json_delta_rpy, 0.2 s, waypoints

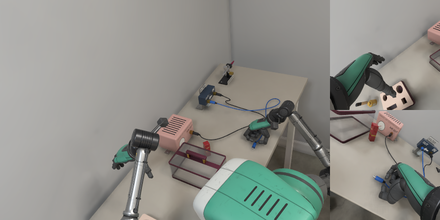R 378 -472 1, -1 17 -99, 99 12 1, 11, tips 18 29 106, 18 65 108, 7 44 74, -10 40 66, -21 39 60. L 564 49 279, 0 0 -100, -100 0 0, 96, tips 15 12 123, 21 -106 124, 4 -106 125, -13 -107 122, -28 -104 102. Base. Camera -24 454 1053, 55 -56 -62, -79 -59 -17

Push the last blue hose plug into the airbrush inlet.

{"right": {"position": {"x": 0.2, "y": 0.5, "z": -7.9}, "rotation": {"roll": -0.1, "pitch": -0.1, "yaw": 0.0}, "thumb": {"thumb_x": 0.0, "thumb_y": -0.5, "thumb_z": 0.3}, "index": {"index_x": 0.0, "index_y": -0.2, "index_z": -0.1}, "middle": {"middle_x": 0.0, "middle_y": 0.1, "middle_z": 0.2}, "ring": {"ring_x": -0.1, "ring_y": 0.4, "ring_z": -0.2}, "little": {"little_x": 0.5, "little_y": 0.1, "little_z": -0.6}}, "left": {"position": {"x": 0.0, "y": 0.2, "z": 0.0}}, "base": {"forward": -0.1, "left": 0.0, "turn_left": 0.0}}
